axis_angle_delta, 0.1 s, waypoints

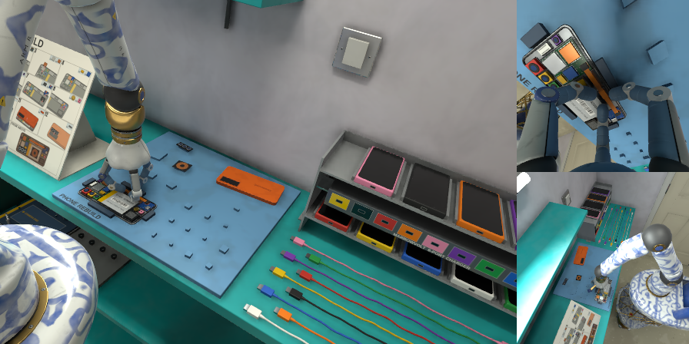R 422 95 825, 1 0 -100, 49 -87 0, 21, tips 0 -19 133, 16 9 132, -16 9 133. Base. Camera -34 -390 1375, 76 30 -57, 47 -87 17

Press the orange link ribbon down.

position: 0.1 0.0 0.0; rotation: 0.07 0.64 0.77 0.5; gripper: 1.3; thumb: 0.0 0.4 0.0; index: -0.4 -0.2 0.0; middle: 0.3 -0.3 0.0
base: 0.0 0.0 0.0
